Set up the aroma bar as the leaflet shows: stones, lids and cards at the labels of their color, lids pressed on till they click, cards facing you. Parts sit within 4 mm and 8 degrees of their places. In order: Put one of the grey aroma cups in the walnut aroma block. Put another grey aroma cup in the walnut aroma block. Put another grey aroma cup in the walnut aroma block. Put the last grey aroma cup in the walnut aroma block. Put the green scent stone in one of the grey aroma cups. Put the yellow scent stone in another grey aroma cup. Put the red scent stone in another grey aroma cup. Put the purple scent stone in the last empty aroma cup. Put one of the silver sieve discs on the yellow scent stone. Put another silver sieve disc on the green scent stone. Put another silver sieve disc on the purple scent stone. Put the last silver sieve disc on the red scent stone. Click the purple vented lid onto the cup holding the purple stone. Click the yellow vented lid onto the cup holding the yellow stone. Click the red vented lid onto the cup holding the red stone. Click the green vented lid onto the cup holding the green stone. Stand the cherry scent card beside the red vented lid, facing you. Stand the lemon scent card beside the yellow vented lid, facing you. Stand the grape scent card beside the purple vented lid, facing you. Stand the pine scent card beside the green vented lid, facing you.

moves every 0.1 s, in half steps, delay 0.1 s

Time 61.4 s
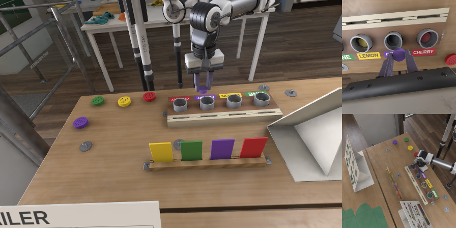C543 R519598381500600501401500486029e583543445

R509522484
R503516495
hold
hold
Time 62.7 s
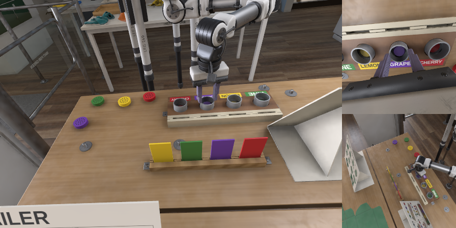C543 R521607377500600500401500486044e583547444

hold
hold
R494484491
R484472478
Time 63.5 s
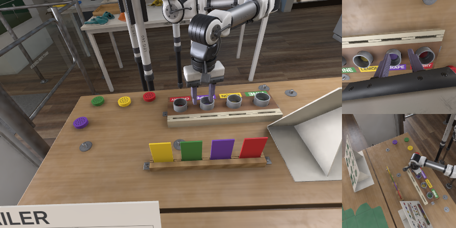C543 R516602370500600500401500486044e578545434

R438514416
R441518417
R446526426
R457534439
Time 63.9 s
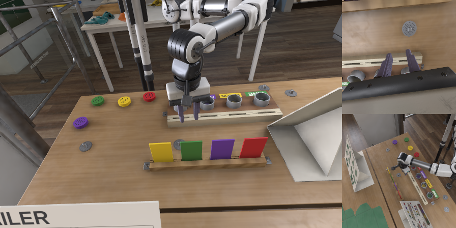C543 R502604350500600501401501486034e564546416

R473538460
R486534480
R497520492
hold
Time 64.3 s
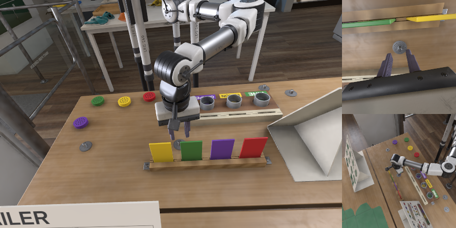C543 R495611341501600501401501486034e555550409

hold
hold
R500514500
R498528500
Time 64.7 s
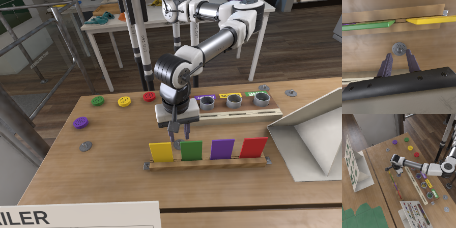C543 R495612341500600500401500486034e555550409

R498534500
R500526500500500502466
R500516500
hold
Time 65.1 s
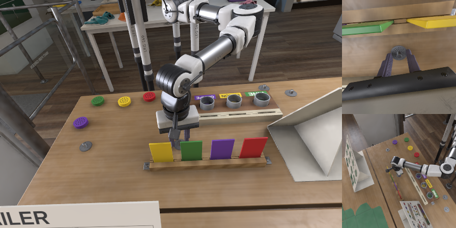C543 R495618341500600500401500486034e555553408

R500502500
hold
hold
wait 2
R505480503
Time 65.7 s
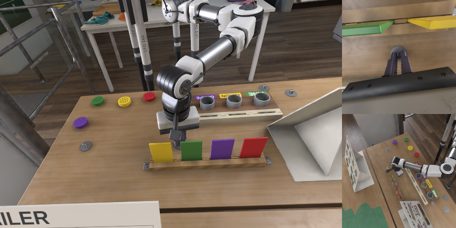C543 R495619341500600500401500486011e556554409

R514460510e514486512
R533444525
R554442541
R570450550
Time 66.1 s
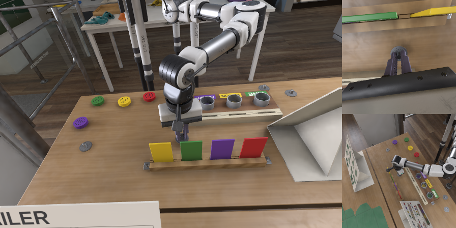C543 R498612343500600500401500486011e559551411

R577464557
R582472559
R584478560
R584480560
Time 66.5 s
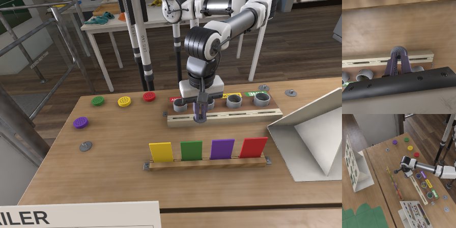C543 R514603355500600500401500486011e572546426

R584480560
R582482561
R580488561
R572502552
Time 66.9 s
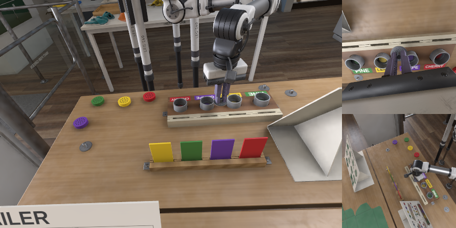C543 R532599368499600500401499486011e583544444

R558514540
R535524524500500498500
R514528512
R505520503
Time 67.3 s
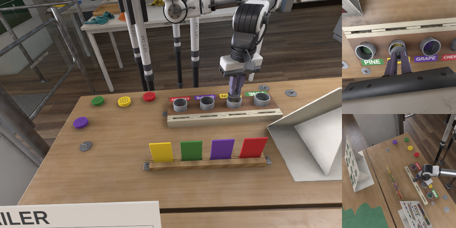C543 R545601377500600500401500486011e588546457

hold
hold
hold
R498502500
R500506498
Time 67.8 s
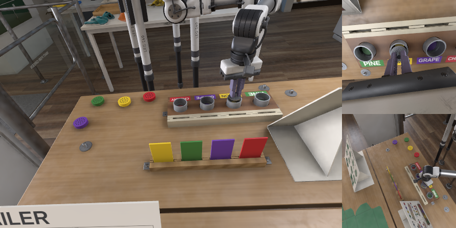C543 R545603377500600500401500486011e588547458

R500510498
R500512500
R500512500
R500512500
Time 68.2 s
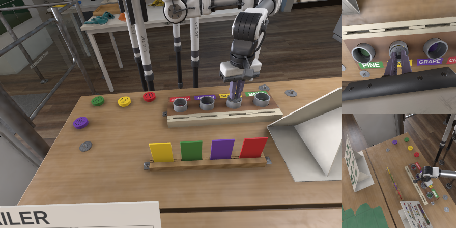C543 R545606377500600500401500486011e588548457

R500510500
R500510500
R500510500
R500512500
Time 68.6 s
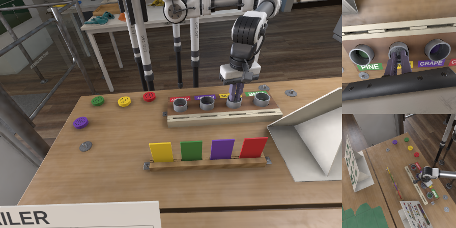C543 R545608377500600500401500486011e588549458

R500512500
R500512500
R500508500500500500510
R500504500500500500504
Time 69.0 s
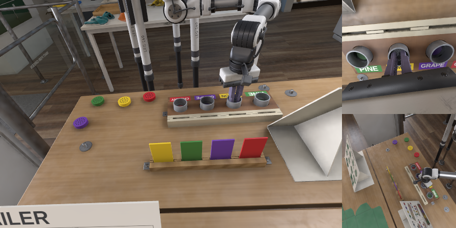C543 R545610377500600500401500486011e588550457

R500502500
hold
hold
hold
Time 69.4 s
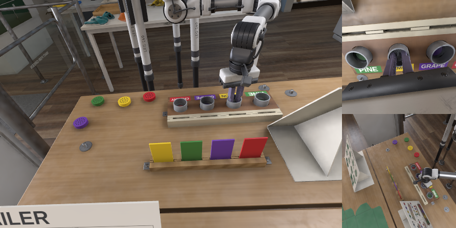C543 R545611377500600500401500486015e588550457

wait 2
R500490500
R500480500
R500472500
R504466501
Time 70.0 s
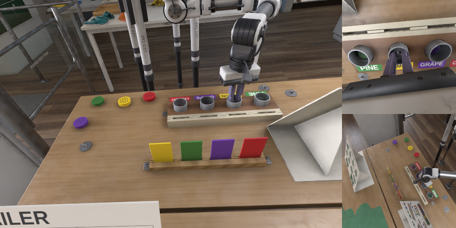C543 R545609377500600500401500486015e588549457

R521464506500498500500
R543468513500494500519
R573480523500490502500
R595490530500488502500e511506561
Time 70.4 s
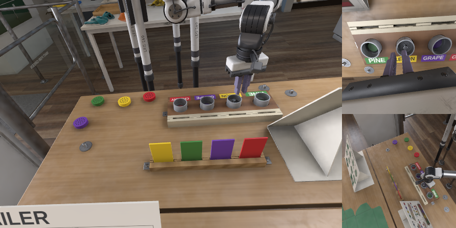C543 R552601379500600500401500483015e589546461

R605498532500486500500e509508563
R605504532500486500500e506506558
R606506534500486500500e505508552
R606508534500488498500
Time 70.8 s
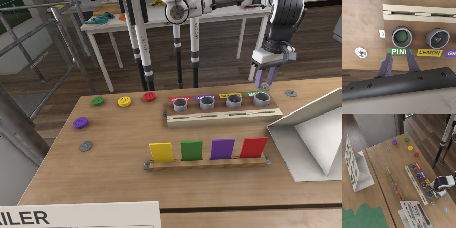C543 R574601386499600500404499473034e591547474

R605510532502488498500
R603516532502486500500
R592528528500488500500
R575538523500490498500
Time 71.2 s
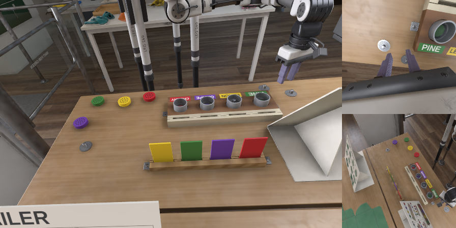C543 R597604393499600500407500464034e591549483

R547542514500494498500
R523536506
R506522501
hold
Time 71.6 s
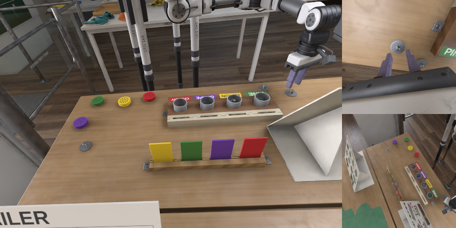C543 R605612396500600500408500461034e591553485

hold
R500500500
R500502500
R504514497
R505526493
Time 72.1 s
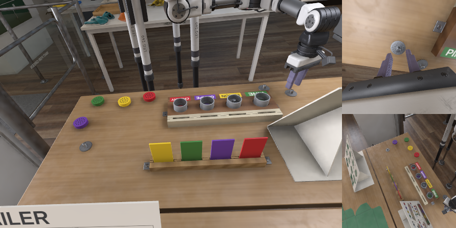C543 R605612395500600500408500461034e591553485

R505532495
R502528498500500500466
R500516500
R500506500
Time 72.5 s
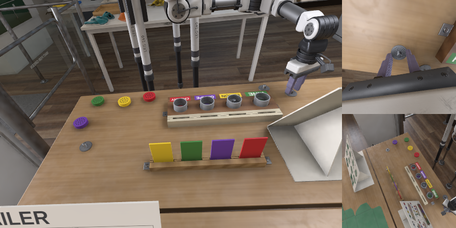C543 R606618395500600500408500461034e591556484

hold
hold
hold
hold
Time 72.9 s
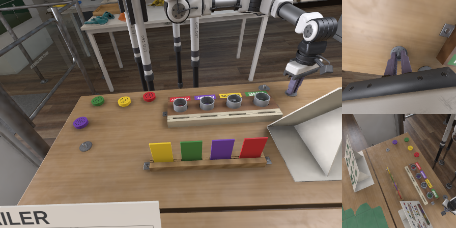C543 R606619394500600500408500461011e591557484

hold
R496478499
R487454494
R467438484500504500500
R444434473500506500500
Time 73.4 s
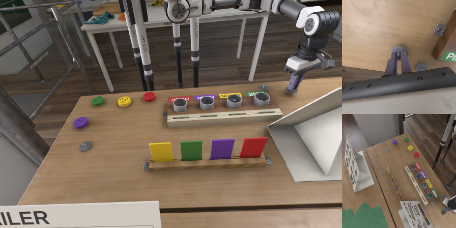C543 R604612394500600500408500461011e591554484

R426444462500508500500
R413458459500510502500
R407472456500510502500
R407482456500508500500
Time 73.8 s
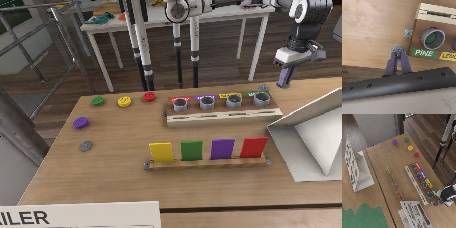C543 R588601386500600500406500467011e591548478

R418492460500508500500e495500448
R431502466500508502500
R455516478
R478522490500502500500
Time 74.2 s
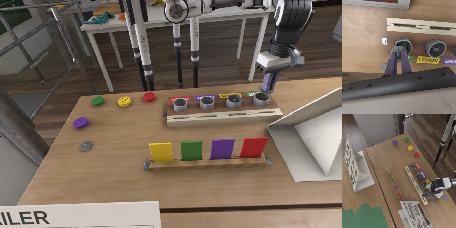C543 R571601378500600500404500472011e590547467

R493516497
hold
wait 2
R500502500
R500508500
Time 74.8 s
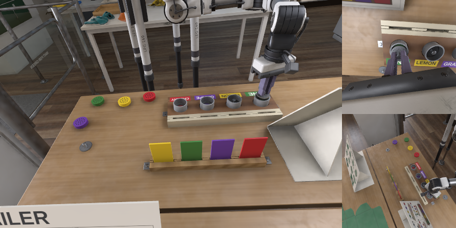C543 R570603377500600500404500473011e590548466

R500512500
R500512500
R500510500
R500510500
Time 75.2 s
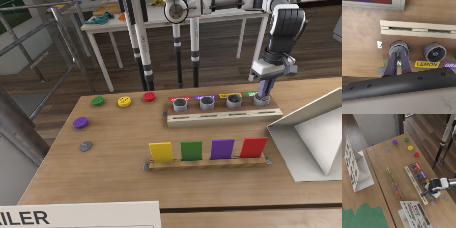C543 R570605377500600500404500473011e590549466

R500512500
R500512500
R500510500
R500510500
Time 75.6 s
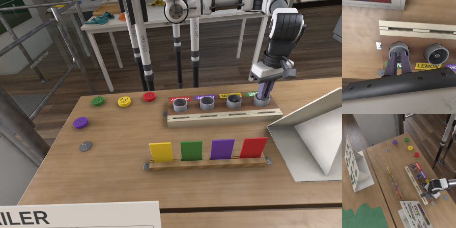C543 R570608377500600500404500473011e590551466

R500512500
R500512500
R500510500500500500510
R500506500500500500504
